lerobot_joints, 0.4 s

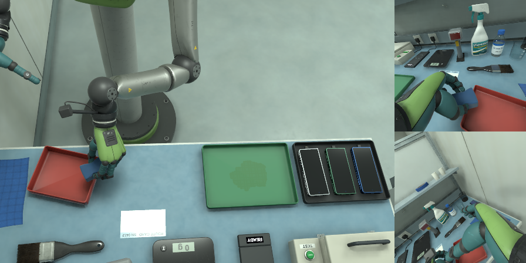R joints 38 26 -29 135 15 -91 111, 532 -89 1163, 54 71 -45, 77 -63 -6, 96, tips 15 -12 123, 21 106 124, 4 106 125, -13 107 122, -28 104 102. L joints 32 12 -35 104 -2 -90 82, 607 80 946, 28 -35 -89, -78 -63 0, 29, tips 15 -23 124, 24 -67 125, 7 -68 126, -10 -41 65, -22 -39 58. Camera 908 292 1878, -44 5 -90, -10 99 10
{"right_j1.pos": 37.7, "right_j2.pos": 26.3, "right_j3.pos": -29.3, "right_j4.pos": 135.1, "right_j5.pos": 14.5, "right_j6.pos": -90.6, "right_j7.pos": 111.1, "right_grip.pos": 100, "right_thumb_x.pos": 14.9, "right_thumb_y.pos": -12.0, "right_thumb_z.pos": 123.1, "right_index_x.pos": 21.1, "right_index_y.pos": 105.6, "right_index_z.pos": 124.2, "right_middle_x.pos": 3.9, "right_middle_y.pos": 106.3, "right_middle_z.pos": 125.3, "right_ring_x.pos": -12.6, "right_ring_y.pos": 106.7, "right_ring_z.pos": 121.6, "right_little_x.pos": -28.1, "right_little_y.pos": 104.4, "right_little_z.pos": 102.2, "left_j1.pos": 32.0, "left_j2.pos": 12.2, "left_j3.pos": -35.1, "left_j4.pos": 103.8, "left_j5.pos": -2.1, "left_j6.pos": -90.3, "left_j7.pos": 82.3, "left_grip.pos": 30, "left_thumb_x.pos": 15.4, "left_thumb_y.pos": -23.1, "left_thumb_z.pos": 124.4, "left_index_x.pos": 23.7, "left_index_y.pos": -66.5, "left_index_z.pos": 125.4, "left_middle_x.pos": 6.8, "left_middle_y.pos": -67.6, "left_middle_z.pos": 125.8, "left_ring_x.pos": -9.9, "left_ring_y.pos": -40.8, "left_ring_z.pos": 64.5, "left_little_x.pos": -21.7, "left_little_y.pos": -39.2, "left_little_z.pos": 58.3}

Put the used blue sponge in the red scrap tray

{"right_j1.pos": 37.6, "right_j2.pos": 26.3, "right_j3.pos": -29.3, "right_j4.pos": 135.2, "right_j5.pos": 14.6, "right_j6.pos": -90.5, "right_j7.pos": 111.1, "right_grip.pos": 100, "right_thumb_x.pos": 14.9, "right_thumb_y.pos": -12.0, "right_thumb_z.pos": 123.1, "right_index_x.pos": 21.1, "right_index_y.pos": 105.6, "right_index_z.pos": 124.3, "right_middle_x.pos": 3.9, "right_middle_y.pos": 106.3, "right_middle_z.pos": 125.3, "right_ring_x.pos": -12.6, "right_ring_y.pos": 106.7, "right_ring_z.pos": 121.6, "right_little_x.pos": -28.1, "right_little_y.pos": 104.3, "right_little_z.pos": 102.2, "left_j1.pos": 40.5, "left_j2.pos": 11.2, "left_j3.pos": -47.0, "left_j4.pos": 95.1, "left_j5.pos": 8.2, "left_j6.pos": -81.2, "left_j7.pos": 82.7, "left_grip.pos": 15, "left_thumb_x.pos": 15.5, "left_thumb_y.pos": -27.7, "left_thumb_z.pos": 124.1, "left_index_x.pos": 23.5, "left_index_y.pos": -64.8, "left_index_z.pos": 125.1, "left_middle_x.pos": 6.6, "left_middle_y.pos": -65.4, "left_middle_z.pos": 125.0, "left_ring_x.pos": -9.9, "left_ring_y.pos": -40.8, "left_ring_z.pos": 64.6, "left_little_x.pos": -21.2, "left_little_y.pos": -39.0, "left_little_z.pos": 57.5}
